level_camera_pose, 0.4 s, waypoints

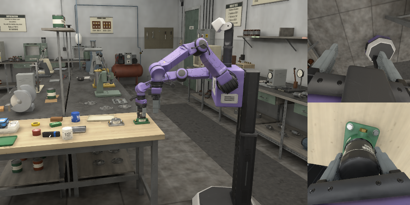R -99 626 2188, 0 100 0, -61 0 79, 70. L 17 406 1530, 0 100 0, 11 0 99, 94. Base. Camera 698, 0 24 97, 100 0 0
R475656797500600500439500579070 L504602632500600500511500599094 B500500500

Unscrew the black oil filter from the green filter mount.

R475656797500600500400500504060
